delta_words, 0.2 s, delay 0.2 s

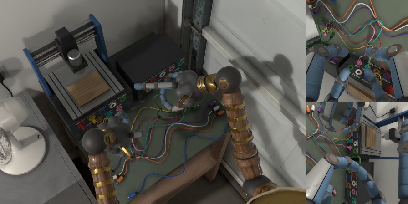R -2 1162 701, -75 63 19, 3 -25 97, 0, tips 0 -7 164, 129 0 171, 0 8 164, -115 0 177. L -143 1299 618, 25 83 50, 0 52 -85, 62, tips 0 41 179, 41 0 179, 0 -41 179, -41 0 179. Base. Camera 2301, -3 87 50, 100 3 0

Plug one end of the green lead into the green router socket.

R left 1 up 1 near 1 tipaway 0t500509492i500500500m500485488r500500500 L right 32 down 15 away 26 tipaway 5 ccw 8 tipright 20 close 1t500500500i500500500m500500500r500500500
